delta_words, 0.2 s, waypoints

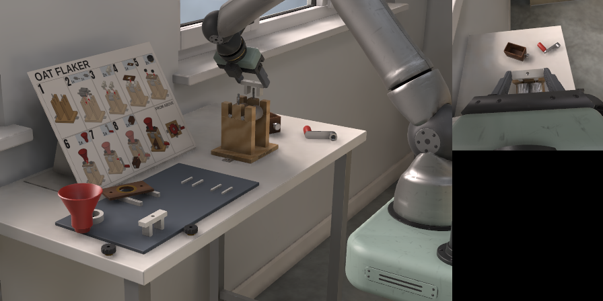R 71 462 1865, 38 71 59, 84 0 -54, 67. Camera 647, 0 33 94, 100 -1 0

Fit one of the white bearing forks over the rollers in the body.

R down 5 tipaway 0 close 6
